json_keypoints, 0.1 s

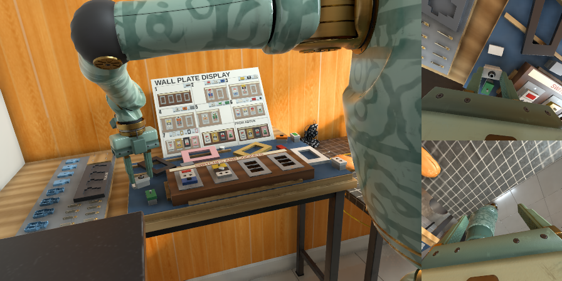R 465 -241 113, 0 0 -100, 0 -100 0, 110. L 224 643 71, 0 0 -100, 62 -79 0, 38. Base. Camera -437 348 408, 93 14 -34, 12 -99 -8
{"right": {"points": [465.2, -241.1, 233.3, 465.2, -176.3, 113.2, 465.3, -306.3, 113.5]}, "left": {"points": [223.8, 642.6, 191.2, 241.6, 620.1, 71.2, 206.1, 665.6, 71.3]}, "base": [0.0, 0.0, 0.000]}

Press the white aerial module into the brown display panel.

{"right": {"points": [465.2, -241.5, 233.2, 465.2, -176.7, 113.1, 465.4, -306.7, 113.3]}, "left": {"points": [241.0, 593.7, 214.8, 254.5, 574.8, 94.8, 227.7, 613.1, 94.9]}, "base": [0.2, 0.2, 0.000]}
